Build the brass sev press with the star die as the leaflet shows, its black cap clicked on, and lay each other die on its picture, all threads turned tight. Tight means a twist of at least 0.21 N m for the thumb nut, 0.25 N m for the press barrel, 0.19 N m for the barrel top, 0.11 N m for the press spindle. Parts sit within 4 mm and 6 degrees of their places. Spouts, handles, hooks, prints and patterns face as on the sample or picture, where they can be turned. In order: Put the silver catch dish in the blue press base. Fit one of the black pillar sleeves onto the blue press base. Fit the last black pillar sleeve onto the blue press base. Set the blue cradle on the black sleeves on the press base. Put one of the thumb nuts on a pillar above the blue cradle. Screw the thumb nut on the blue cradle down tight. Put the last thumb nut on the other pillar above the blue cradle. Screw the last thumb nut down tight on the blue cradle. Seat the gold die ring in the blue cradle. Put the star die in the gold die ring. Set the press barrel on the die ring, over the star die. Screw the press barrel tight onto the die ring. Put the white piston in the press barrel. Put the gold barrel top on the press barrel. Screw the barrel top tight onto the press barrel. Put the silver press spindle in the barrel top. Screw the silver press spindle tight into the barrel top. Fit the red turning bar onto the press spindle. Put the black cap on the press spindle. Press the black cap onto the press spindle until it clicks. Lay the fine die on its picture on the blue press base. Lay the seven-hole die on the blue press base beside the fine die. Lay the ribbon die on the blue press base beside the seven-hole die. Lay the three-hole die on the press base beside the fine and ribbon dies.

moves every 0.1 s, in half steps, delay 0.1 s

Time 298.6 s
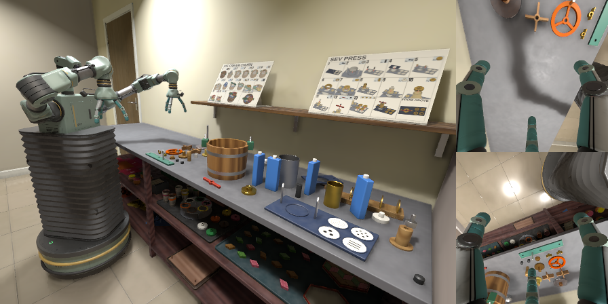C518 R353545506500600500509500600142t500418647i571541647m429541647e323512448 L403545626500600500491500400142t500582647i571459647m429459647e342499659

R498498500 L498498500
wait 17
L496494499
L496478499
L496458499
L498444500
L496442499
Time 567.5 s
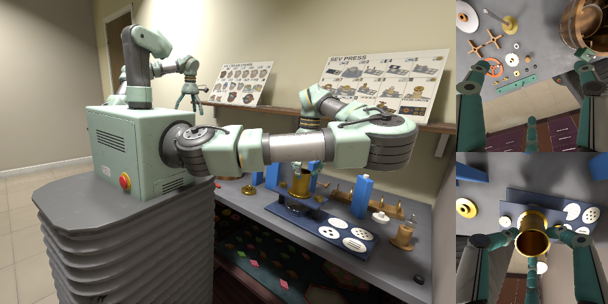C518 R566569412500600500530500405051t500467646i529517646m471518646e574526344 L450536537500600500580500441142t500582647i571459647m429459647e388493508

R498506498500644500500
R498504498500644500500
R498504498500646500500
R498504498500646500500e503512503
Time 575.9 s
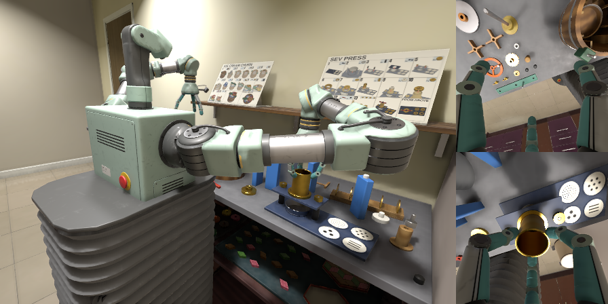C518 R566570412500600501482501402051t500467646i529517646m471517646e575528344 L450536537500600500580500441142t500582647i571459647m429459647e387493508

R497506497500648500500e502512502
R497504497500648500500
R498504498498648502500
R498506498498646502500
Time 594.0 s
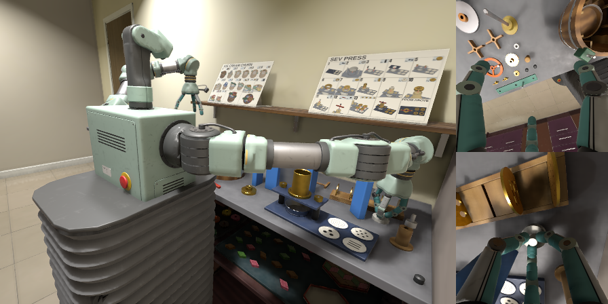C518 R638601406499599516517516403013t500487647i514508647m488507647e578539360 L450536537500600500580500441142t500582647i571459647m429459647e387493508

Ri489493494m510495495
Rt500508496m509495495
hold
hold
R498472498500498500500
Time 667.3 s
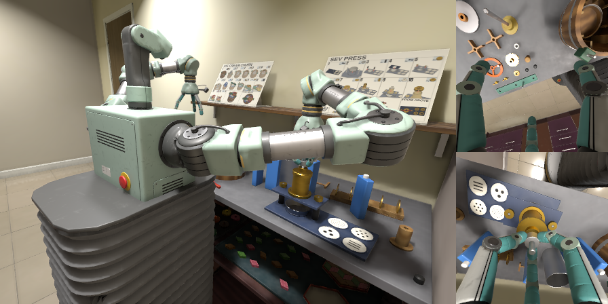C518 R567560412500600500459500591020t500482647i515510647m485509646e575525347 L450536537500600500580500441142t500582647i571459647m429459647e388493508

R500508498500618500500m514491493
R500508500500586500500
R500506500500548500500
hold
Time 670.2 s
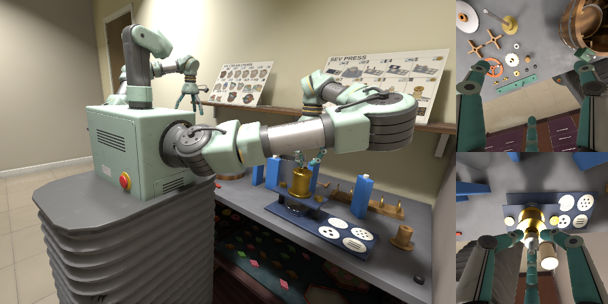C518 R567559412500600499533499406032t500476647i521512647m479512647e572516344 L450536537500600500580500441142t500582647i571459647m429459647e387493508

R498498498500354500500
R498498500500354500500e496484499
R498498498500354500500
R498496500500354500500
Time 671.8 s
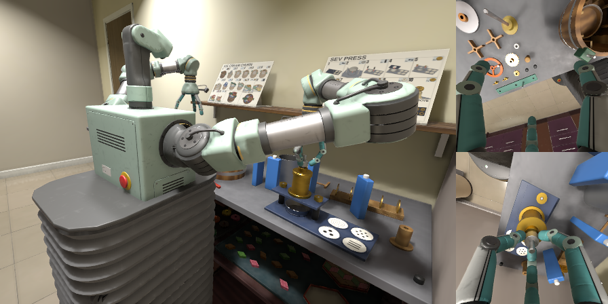C518 R567559412500600500579500561025t500480647i518510647m482510647e571512343 L450536537500600500580500441142t500582647i571459647m429459647e387493508

Rt500500499i499500499m504497500
Rm505497500
Rt500506498i494496497m504498498
Rt500511496i488493495m508496495
R498500498500504500500t500512496i487492494m510495494
R498504500500528500500
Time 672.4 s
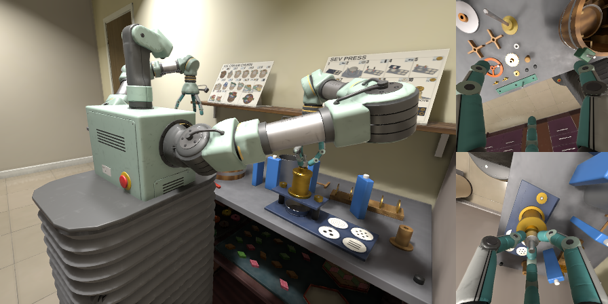C518 R567559412500600500579500561021t500480647i516509647m485509647e571512343 L450536537500600500580500441142t500582647i571459647m429459647e387493508

R500508500500560500500
R500510500500598500500i487492494m510494495
R500508498500624500500t500512495i486491493m512493494e503508503
R500508498500640500500t500513494i485490492m513492492
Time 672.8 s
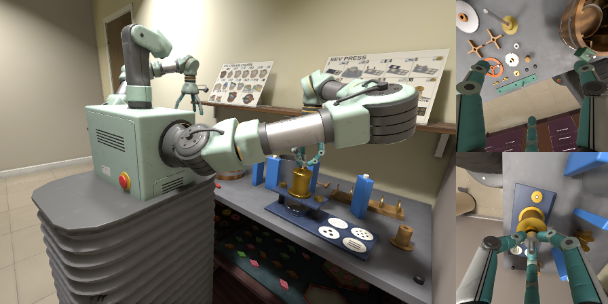C518 R567560412500600500593500536020t500481647i516509646m485509646e571513343 L450535537500600500580500441142t500582647i571459647m429459647e387493508

R500508500500646500500m514492492
R500508500500648500500
R500508500500648500500
R500508500500648500500
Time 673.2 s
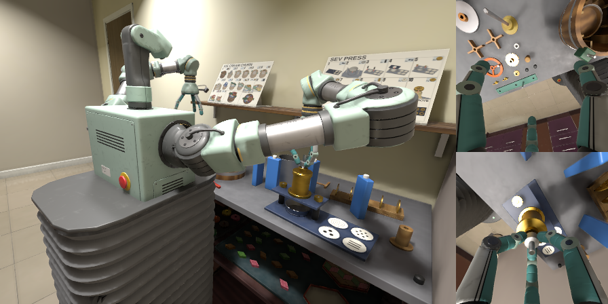C518 R567560412500600500589500455020t500482646i515509646m485509646e571515343 L450536537500600500580500441142t500582647i571459647m429459647e388493508

R500508500500648500500
R502508500500648500500
R502508500500646500500e503508505
R502508500500646500500
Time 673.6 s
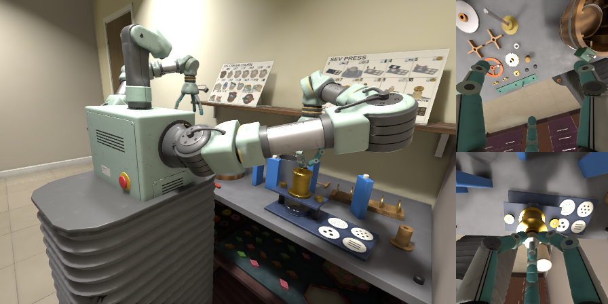C518 R566560412500600500523500403020t500482646i515510646m485509646e572517344 L450536537500600500580500441142t500582647i571459647m429459647e388493508

R502506500498648500500
R502508500500648500500
R502508500500648500500
R502508498500648500500
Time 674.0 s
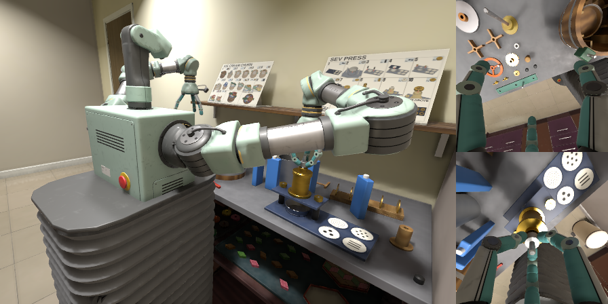C518 R567560412500600500440500420020t500482646i515510646m485510646e573518345 L449536537500600500580500441142t500582647i571459647m429459647e388493508

R502508498500648500500
R500508498500648500500i485488492m513490492
R500508498500648500500
R500508498500648500500
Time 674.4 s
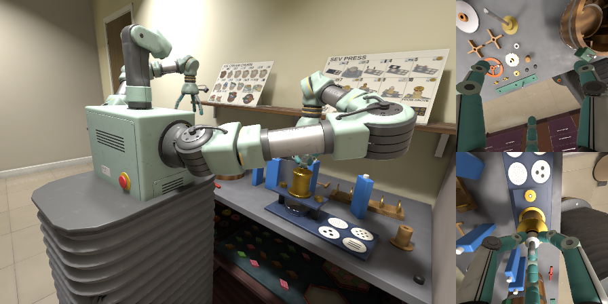C518 R567560412500600500400500494020t500482646i516510646m485510646e574521345 L450536537500600500580500441142t500582647i571459647m429459647e388493508

R502506498500648502500
R502506498500646502500e503512503
R502506498500646500500
R500508498500648500500
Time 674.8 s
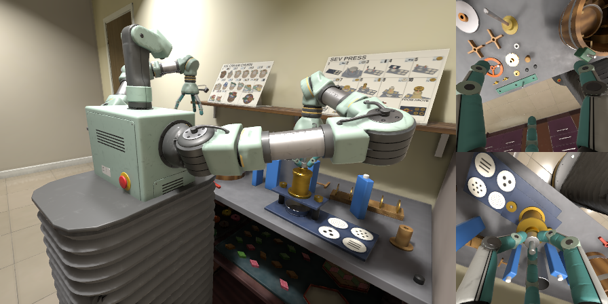C518 R567560412500600500431499573020t500482646i516509646m486509645e574524346 L450536537500600500580500441142t500582647i571459647m429459647e388493508

R500508498500644500500
R500508498500628500500
R500506498500604500500i484491492m512490493
R500506498500566500500
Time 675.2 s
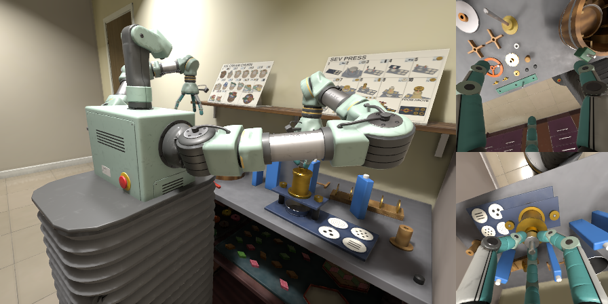C518 R567561412500600501508499600020t500482646i516509646m486509645e575526347 L450536537500600500580500441142t500582647i571459647m429459647e388493508

R500506498500534500500
hold
hold
hold
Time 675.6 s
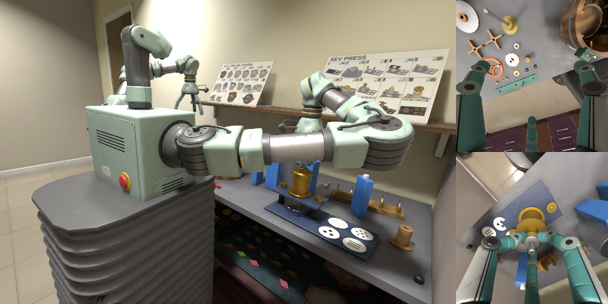C518 R567561412500600501537499593020t500481646i516509646m485509645e575527347 L450536537500600500580500441142t500582647i571459647m429459647e388493508

R500502498t500510496i488492494m510493495
R500498500500496500500t500503499i496497499m503497499
R500496498500470500500t500499500i501500500m499500500
R500496498500440500500t500498500i502501500m498501500
R500496498500402500500t500497500i503502500m497502500
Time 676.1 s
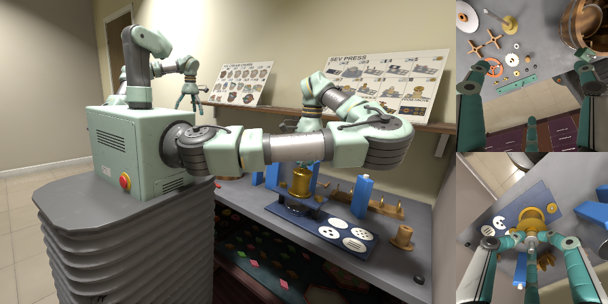C518 R567560412500600500529500596023t500479647i517510647m484509646e575527347 L450536537500600500580500441142t500582647i571459647m429459647e387493508

R498496498500376500500
R498496498500360500500
R498498498500354500500
R498498498500354500500t500499500i502501500m499501500
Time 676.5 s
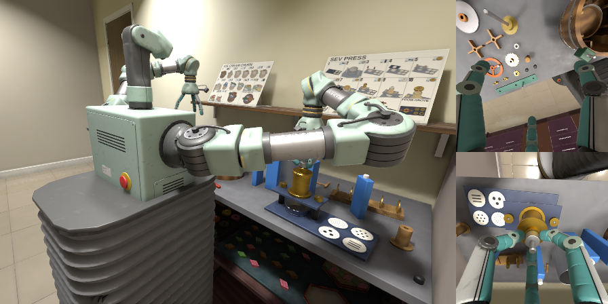C518 R567560412499600500458500591028t500477647i519511647m481510646e575525346 L450536537500600500580500441142t500582647i571459647m429459647e387493508

R498498498500354500500
R498496498500354500500m498501501e495478497
R498496498502352500500
R498496498502352500500
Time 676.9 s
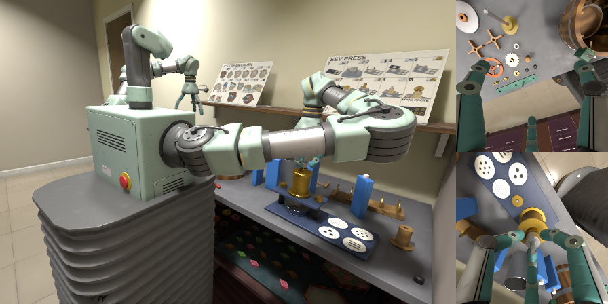C518 R567560412499600500403499526031t500476647i521512647m480511646e574522346 L450536537500600500580500441142t500582647i571459647m429459647e387493508

R498498498500352500500m499501500
R498498498500354500500
R498498498500354500500
R498496498502354500500
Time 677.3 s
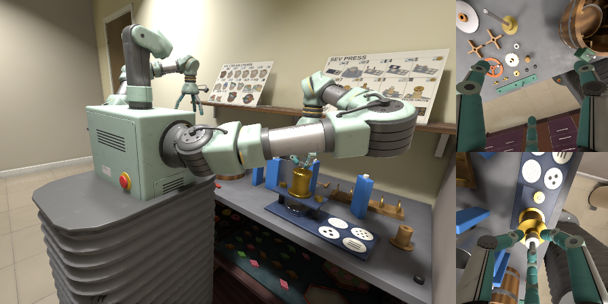C518 R567560412499600499418499442032t500476647i521512647m479512647e573519345 L450536537500600500580500441142t500582647i571459647m429459647e387493508

R498498498502352500500
R498496498500352500500
R498498498500354500500
R498496500500354500500e496484501
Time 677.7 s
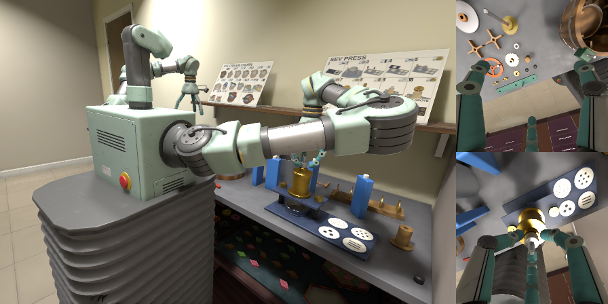C518 R567560412500600499493499400032t500476647i521512647m479512647e573518344 L450536537500600500580500441142t500582647i571459647m429459647e387493508

R498498500500354500500
R498498498502352500500
R498498498500354500500
R500498498500354500500
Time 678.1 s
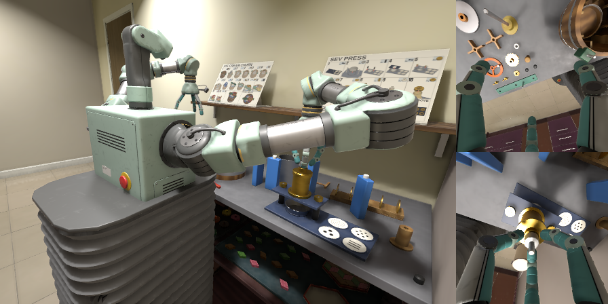C518 R567560412500600500572500430032t500476647i521512647m479512647e572515344 L450536537500600500580500441142t500582647i571459647m429459647e387493508

R498496498500354500500
R498496498500352500500e496484499
R498496498502356500500
R500498498500372500500
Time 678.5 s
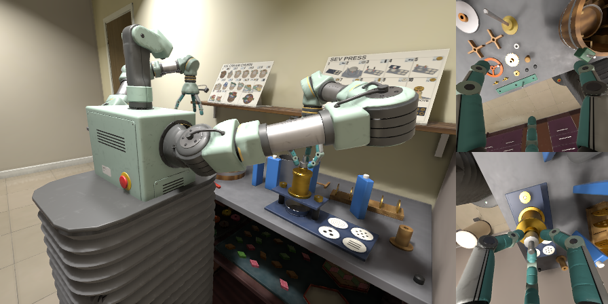C518 R567560412500600500599500510032t500476647i521512647m479512647e571514343 L450536537500600500580500441142t500582647i571459647m429459647e387493508

R498498498500396500500
R498498498500434500500
hold
hold
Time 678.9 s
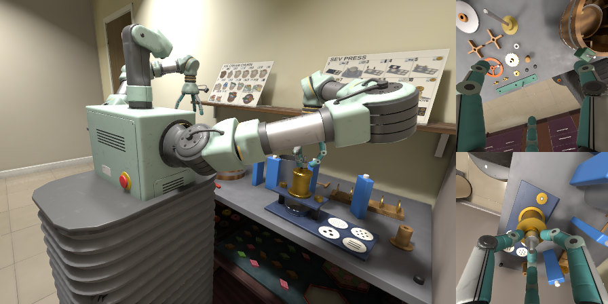C518 R567560412500600500578500563032t500476647i521512647m479512647e571512343 L450536537500600500580500441142t500582647i571459647m429459647e387493508

hold
hold
Rt500506500i495497500m504497500
hold
Rt500506500i495497500m504497500
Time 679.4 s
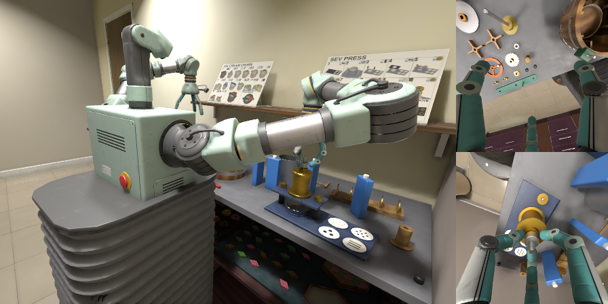C518 R567560412500600500577500564028t500479647i519511647m480511647e571512343 L450536537500600500580500441142t500582647i571459647m429459647e387493508

Rt500501500i495497500m505498500
Rt500500499i499499499m505498500
Rt500503499i497498499m501500500
Rt500508497i492495496m506497497
Rt500512496i487493494m510494494
R500500500500516500500t500511495
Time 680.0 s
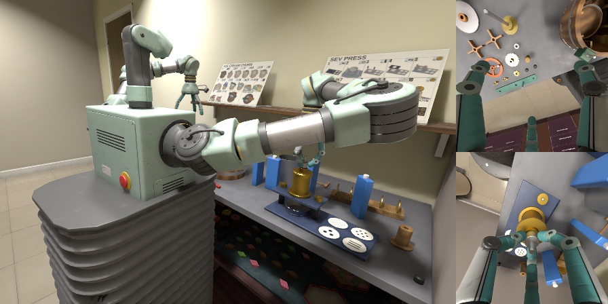C518 R567560412500600500577500564021t500481647i516509647m484509647e571512343 L450536537500600500580500441142t500582647i571459647m429459647e387493508

R500506500500544500500i488493494
R500508500500580500500m510494495
R500508498500612500500t500512495i487492493m511494494
R500508498500634500500t500513495i486491492m513493493e503508505
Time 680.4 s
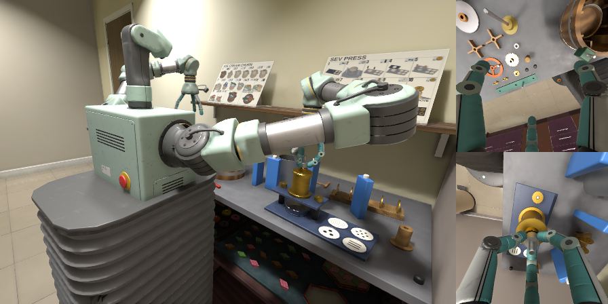C518 R567561412500600500592500539020t500482647i515509647m484508646e571513343 L450535537500600500580500441142t500582647i571459647m429459647e387493508

R500508500500644500500t500514494i485490491m515492492
R500506500500646500500
R500506500500646500500t500513494
R500506500500648500500i485490492
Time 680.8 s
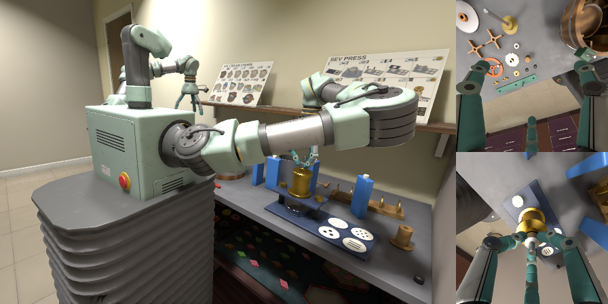C518 R567561412500600500591500458020t500482647i515509646m484509646e571514343 L450536537500600500580500441142t500582647i571459647m429459647e388493508

R500506500500648500500
R500506500500638500500
R502506498498618500500
R502506498498586500500
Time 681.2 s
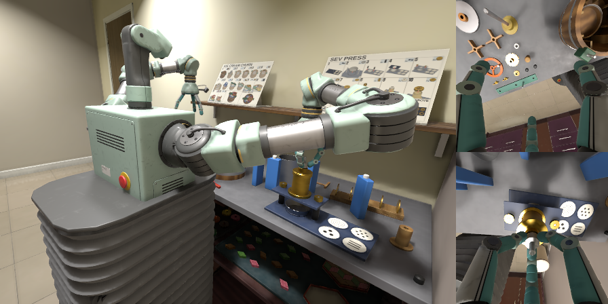C518 R566561412500600500528500404020t500482646i515510646m484509646e572517344 L450536537500600500580500441142t500582647i571459647m429459647e388493508

R502506498500548500500
R500506500500520500500
hold
hold
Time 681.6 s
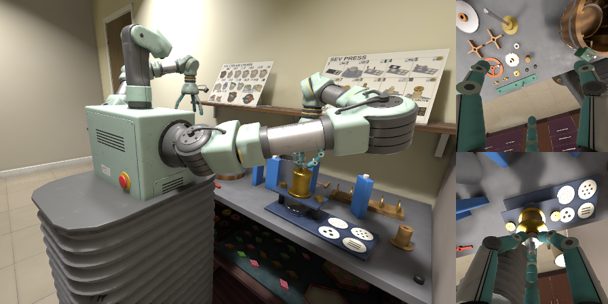C518 R566561412500600500500500400020t500482646i515510646m484509646e573518344 L450536537500600500580500441142t500582647i571459647m429459647e387493508

hold
R500506500500516500500t500518491i478485486m521487486
R500506500500532500500t500521489i475483482m525485483
R500510500500546500500i474483482
R500512498500548500500e500502502
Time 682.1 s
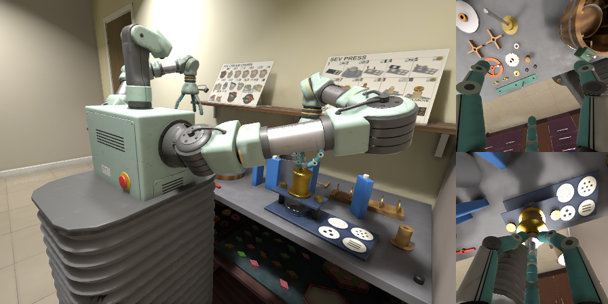C518 R566561412500600500492500400019t500483646i515510646m485509646e573518344 L450536537500600500580500441142t500582647i571459647m429459647e388493508

R500514498500550500500
R500516498498550500500
R500516498498550500500
R500516498498550500500
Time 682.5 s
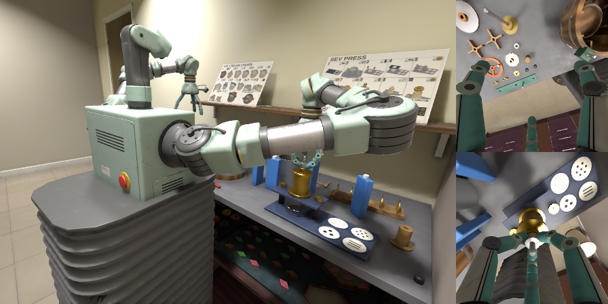C518 R566561412500600500463500407019t500483646i515510646m485509645e573518344 L449536537500600500580500441142t500582647i571459647m429459647e388493508

R500516498500548500500
R500516498500548502500
R500516498498548502500
R500514498498550502500
